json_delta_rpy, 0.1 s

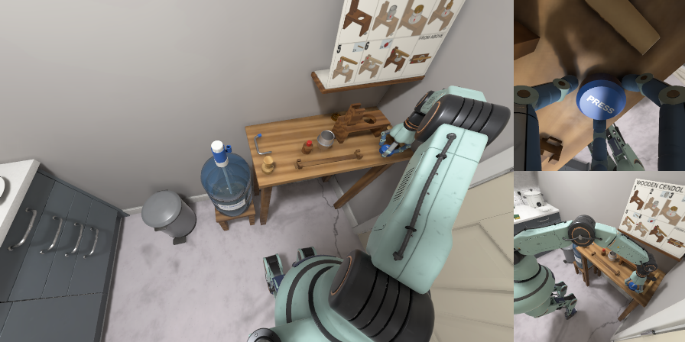R 418 -498 15, 0 0 -100, -99 -12 0, 59, tips 0 -37 146, 33 19 146, -33 19 146. Base. Camera 40 196 685, 50 -10 -86, -20 -98 0

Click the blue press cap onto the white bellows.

{"arm": {"grip": 0.28, "thumb": {"thumb_x": 0.0, "thumb_y": -3.2, "thumb_z": -0.9}, "index": {"index_x": 2.2, "index_y": 1.0, "index_z": -0.9}, "middle": {"middle_x": -2.9, "middle_y": 0.8, "middle_z": -0.9}}}
